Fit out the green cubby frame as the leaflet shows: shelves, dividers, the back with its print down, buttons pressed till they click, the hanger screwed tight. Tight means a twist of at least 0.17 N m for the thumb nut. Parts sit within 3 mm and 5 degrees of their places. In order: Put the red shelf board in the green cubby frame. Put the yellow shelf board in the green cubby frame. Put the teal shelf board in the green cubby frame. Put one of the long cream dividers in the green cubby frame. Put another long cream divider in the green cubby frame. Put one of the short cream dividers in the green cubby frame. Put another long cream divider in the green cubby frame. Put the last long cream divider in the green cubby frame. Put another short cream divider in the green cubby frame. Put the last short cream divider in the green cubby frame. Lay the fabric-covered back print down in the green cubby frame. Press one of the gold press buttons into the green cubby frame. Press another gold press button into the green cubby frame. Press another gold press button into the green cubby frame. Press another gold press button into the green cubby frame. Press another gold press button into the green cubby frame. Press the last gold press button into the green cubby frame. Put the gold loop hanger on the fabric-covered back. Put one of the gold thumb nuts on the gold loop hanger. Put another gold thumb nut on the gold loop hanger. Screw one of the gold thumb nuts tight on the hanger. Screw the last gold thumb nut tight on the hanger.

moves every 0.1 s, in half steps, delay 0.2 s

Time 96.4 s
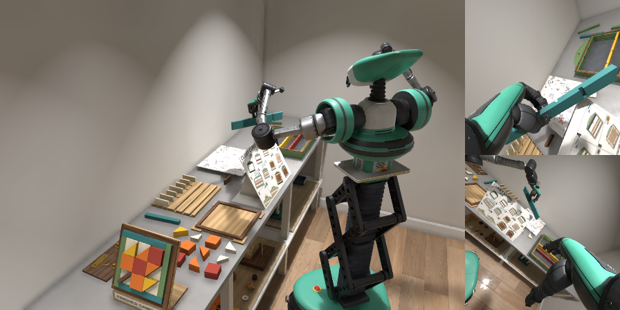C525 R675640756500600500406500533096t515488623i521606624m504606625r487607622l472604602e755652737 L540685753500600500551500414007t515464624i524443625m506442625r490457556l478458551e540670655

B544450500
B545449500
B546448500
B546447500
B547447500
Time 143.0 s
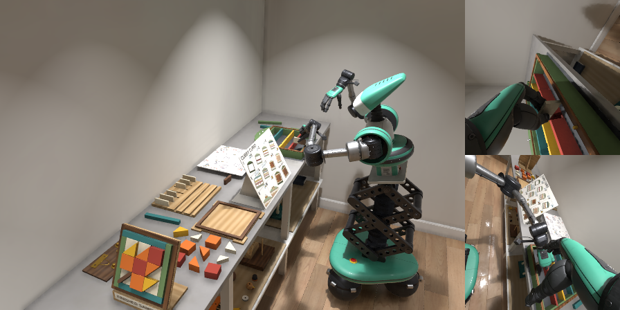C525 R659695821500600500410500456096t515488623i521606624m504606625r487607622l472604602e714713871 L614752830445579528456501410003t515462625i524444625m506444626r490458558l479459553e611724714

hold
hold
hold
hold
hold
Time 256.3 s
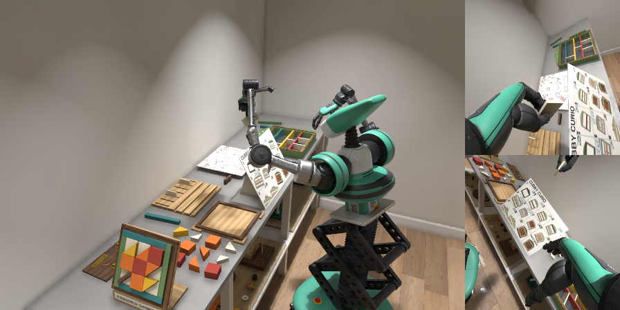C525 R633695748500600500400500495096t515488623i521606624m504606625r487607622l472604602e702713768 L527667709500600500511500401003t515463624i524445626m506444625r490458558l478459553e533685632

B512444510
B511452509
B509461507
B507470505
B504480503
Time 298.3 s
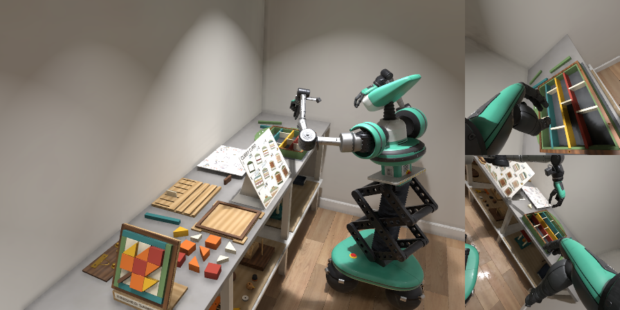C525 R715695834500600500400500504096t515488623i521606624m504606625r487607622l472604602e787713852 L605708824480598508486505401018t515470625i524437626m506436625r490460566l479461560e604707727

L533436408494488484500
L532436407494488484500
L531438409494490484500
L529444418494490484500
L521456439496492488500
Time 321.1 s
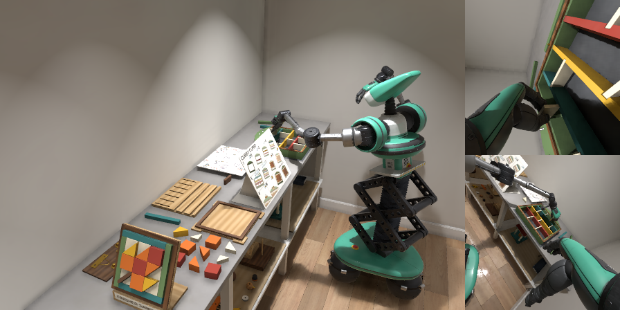C525 R724695855500600500400500504096t515488623i521606624m504606625r487607622l472604602e796713873 L575754876446581523461501408003t515463625i524445626m506444625r490458558l478459553e619720765

L497504500497496493500
hold
hold
L500500500
hold
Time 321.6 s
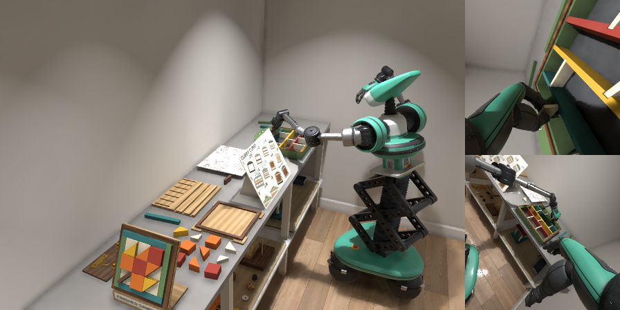C525 R724695855500600500400500504096t515488623i521606624m504606625r487607622l472604602e796713873 L574754876450584521461500408003t515463625i524445626m506444625r490458558l478459553e620720768

hold
L500504500
L497510500
L497520500498500499500
L500526500
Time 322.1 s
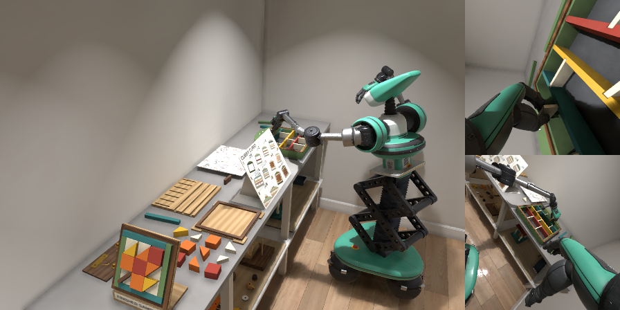C525 R724695855500600500400500504096t515488623i521606624m504606625r487607622l472604602e796713873 L574755876450584521461500408003t515463625i524445626m506444625r490458558l478459553e620720768

L500532500
L500530500
L500522500
L500514500
hold
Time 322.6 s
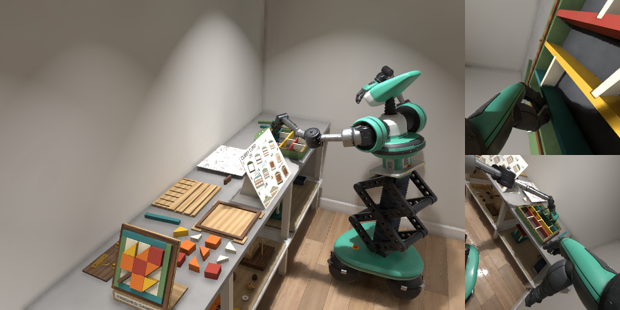C525 R724695855500600500400500504096t515488623i521606624m504606625r487607622l472604602e796713873 L574762876450584521461500408003t515463625i524445626m506444625r490458558l478459553e621722769

hold
Lt500492498i500504499m500504498
Lt500491498i500505499m499505498r500500499
Lt501490497l500500499
Lt500495498i499502499m500502499
Lt500500499i499500500m501500500r500500501l500500501
Lt500501500i500498500m501499500r500500501l500500501
Lt500501500i500498500m500498500
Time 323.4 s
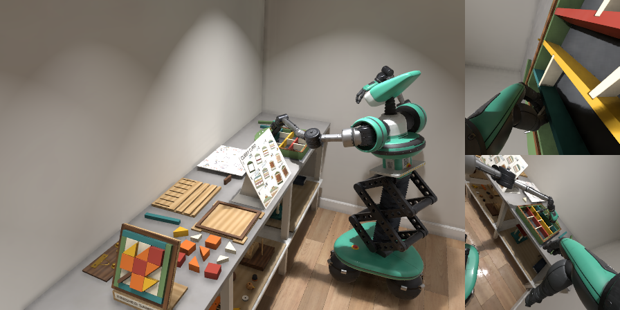C525 R724695855500600500400500504096t515488623i521606624m504606625r487607622l472604602e796713873 L574763876450584521462500408003t515463625i524446626m506445625r490458557l478459552e622723769

Lt500502500i500497500m500497500
Lt500502500i500496500m500497500
Lt500505500i500491500m500494500r500500502l501501502
Li501490500r500500503l501502503
Lr500502506l500500502
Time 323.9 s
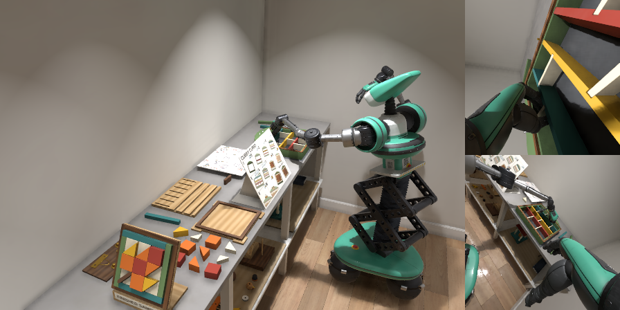C525 R724695855500600500400500504096t515488623i521606624m504606625r487607622l472604602e796713873 L574763876450584521462500408010t515467625i523443626m507441625r490458558l478459553e622723769

Li501495500l500500502
hold
Lr500500502l500500502
Li500499500
Li501500500l500500502
L502498501t500499500i501501500l501500501
L502496501
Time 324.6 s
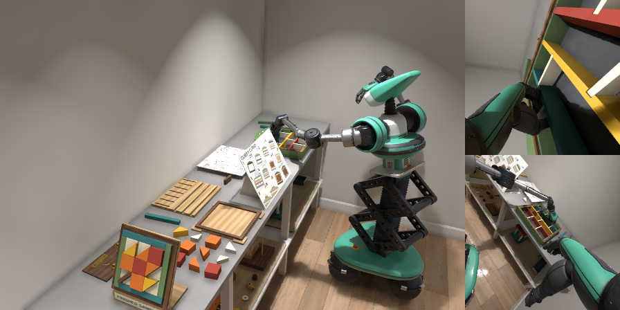C525 R724695855500600500400500504096t515488623i521606624m504606625r487607622l472604602e796713873 L574763876450584521462500408020t515470625i523434625m507437625r490460566l478460558e622723769

L503488500i500501500l501501501
L501474498i500501500
L505454493i500501500
L512436484i500501500e481476474
L524428466498500496500e474472457
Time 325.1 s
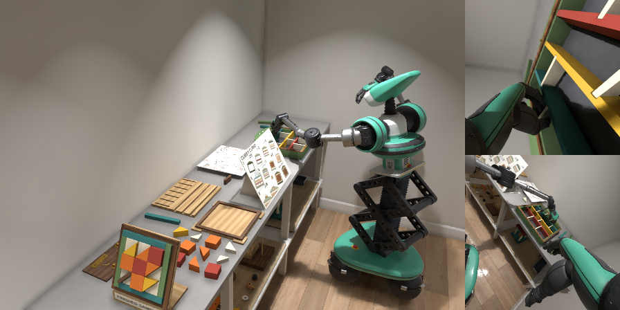C525 R724695855500600500400500504096t515488623i521606624m504606625r487607622l472604602e796713873 L574760876450584521461500408018t515469625i524436625m507436625r490460566l479461559e621722769

L538432446495500487500
L548434433494500481500
L555438426492500480500
L558438423491500481500
L559440422490500480500
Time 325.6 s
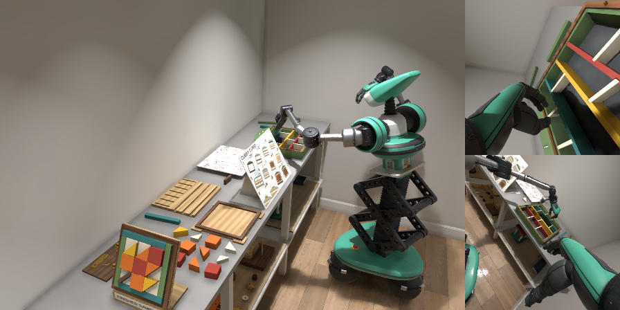C525 R724695855500600500400500504096t515488623i521606624m504606625r487607622l472604602e796713873 L583744864457588519462501408018t515469625i524436625m507436625r490460566l479461559e616717757

L559440422490498480500
L559440422490498480500e492476445
L559440422491498481500e495474445
L556440422492500480500e497476449
L558440423492500480500
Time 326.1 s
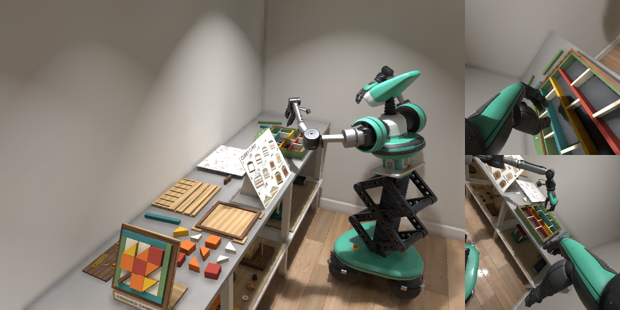C525 R724695855500600500400500504096t515488623i521606624m504606625r487607622l472604602e796713873 L598729845471595512463500407018t515469625i524436625m507436625r490460566l479461559e613713742

L559442422491500479500
L559440422490498480500
L556440422490498480500
L556442425491500481500
L555446426491500481500
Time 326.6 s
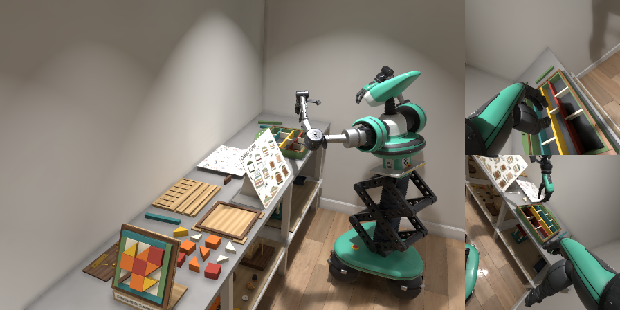C525 R724695855500600500400500504096t515488623i521606624m504606625r487607622l472604602e796713873 L614714825487599505464500407018t515469625i524436625m507436625r490460566l479461559e613708729

L547454438493500485500
L531464456494500488500
L519478474496500492500
hold
hold
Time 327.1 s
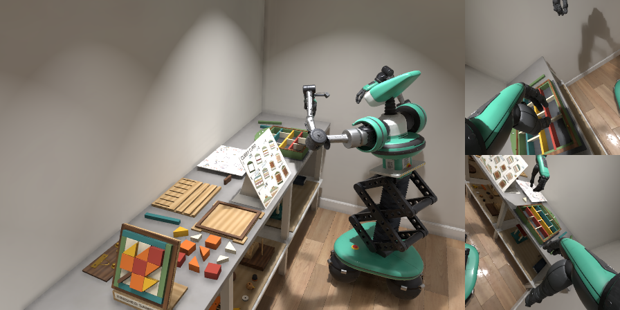C525 R724695855500600500400500504096t515488623i521606624m504606625r487607622l472604602e796713873 L625703810499600500464500407018t515469625i524436625m507436625r490460566l479461559e614704721

hold
hold
Ri501500500r500492501l500498501
Ri502500500m501500500r500462496l502480507
Ri502500500m502500500r502438471l505449498
Rr502448450l507439471
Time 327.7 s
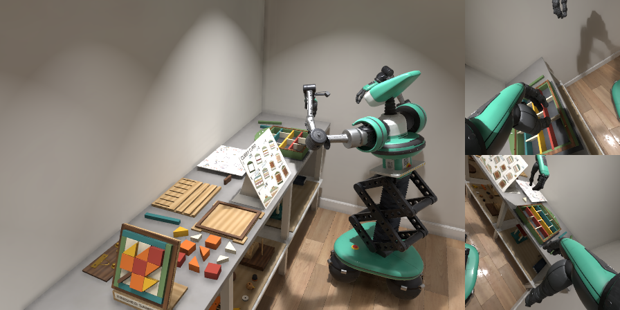C525 R724695855500600500400500504096t515488623i521606624m504606625r488605622l472604603e796713873 L626703809500600499464499407018t515469625i524436625m507436625r490460566l479461559e614704721

Rr503476452l505461452
Rl502488463
Rl500501484
hold
R501492498l500500498 L501492498
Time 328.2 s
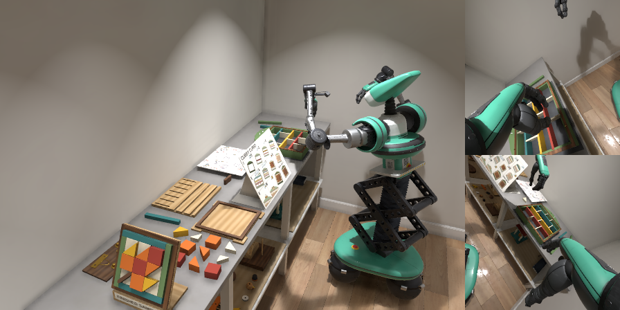C525 R724695855500600500400500504096t515488623i523606624m506606625r490540568l479538564e796713873 L626703809500600499464499407018t515469625i524436625m507436625r490460566l479461559e614704721

R502478497502500501500e505478493 L502476497e501498513
R502460497e509460487 L502458497502500501500e504496522
R502452497e514448483 L502452497e506488526
R501462498e510458485 L501462498e507492527
R499478502498500499500e506474492 L498480503498500499500e507504532
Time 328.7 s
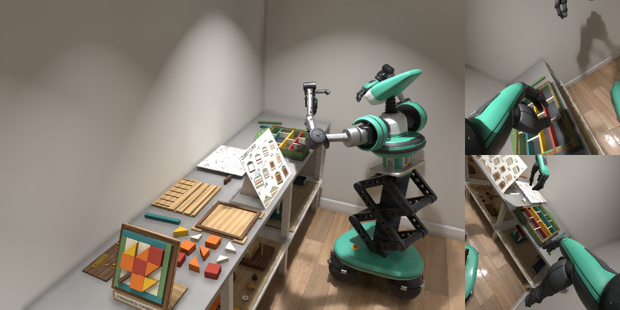C525 R724691855500600501400500504096t515488623i523606624m506606625r490540566l478539560e796708872 L626698809500600500464500407018t515469625i524436625m507436625r490460566l479461559e614703724

R497494505 L495496507e503514527
R497504505 Le501516516
hold
hold
hold
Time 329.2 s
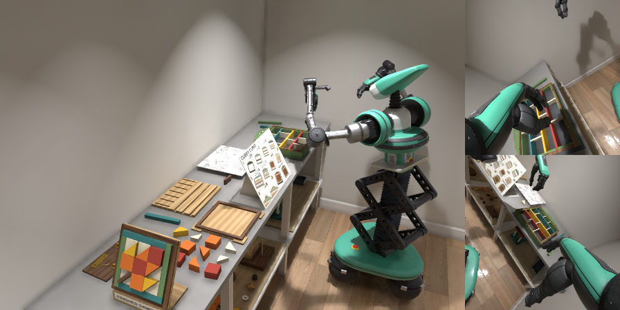C525 R724686855500600500400500504096t515488623i523606624m506606625r490540566l478539560e798703870 L626694809500600500464500407018t515469625i524436625m507436625r490460566l479461559e615705730

hold
B501502505
B502507516
B503513530
B505519544
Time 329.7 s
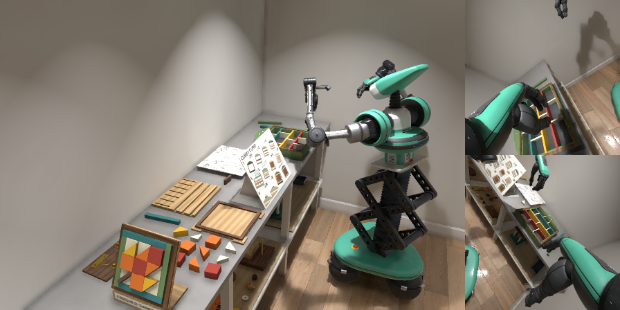C525 R723686855500600500400500503096t515488623i523606624m506606625r490540566l478539560e797702870 L626693809500600500464500407018t515469625i524436625m507436625r490460566l479461559e615704729

B506524556
B507528566
B507531573
B508533578
B508534580
